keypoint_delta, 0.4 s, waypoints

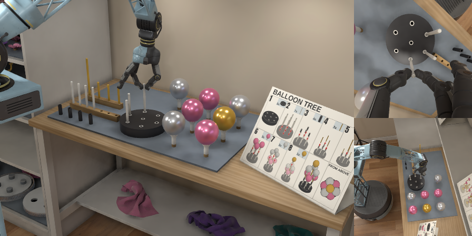R -137 735 1874, -10 100 0, -99 -10 4, 3, tips 0 -15 175, 30 99 175, 0 12 177, -30 99 175. Camera 910, 0 43 90, 100 0 0

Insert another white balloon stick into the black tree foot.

R500507501495500500504501499t500519491i500500500m500470483r500500500
